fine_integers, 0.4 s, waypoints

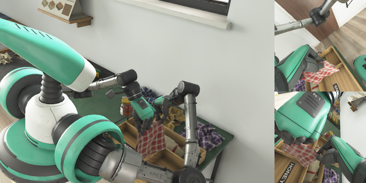R 447 -135 237, 1 -1 -100, 5 100 -1, 0, tips 15 37 125, 17 51 125, 7 45 63, -10 43 56, -22 42 51. L 330 -134 238, 0 0 -100, 0 100 0, 0, tips 15 -39 125, 16 -54 126, 6 -45 63, -10 -43 56, -22 -42 51. Base. Camera -243 -641 888, 62 59 -52, 70 -71 5
44676,-13460,23740,735,31329,-89,0,1513,3663,12493,1711,5085,12542,667,4529,6253,-988,4308,5579,-2168,4198,5060,33024,-13445,23848,74,-31394,24,0,1470,-3920,12475,1624,-5392,12623,613,-4471,6289,-1004,-4257,5574,-2181,-4186,5064,0,0,0

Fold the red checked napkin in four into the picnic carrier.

44606,-16952,23126,734,31351,-119,0,1727,5761,11728,2034,3120,11627,671,4453,6315,-1000,4335,5567,-2128,4199,5054,33051,-16936,23256,83,-31409,76,0,1740,-5858,11715,2006,-3337,11759,613,-4465,6272,-1064,-4209,5635,-2134,-4174,5070,-1,-8,-2
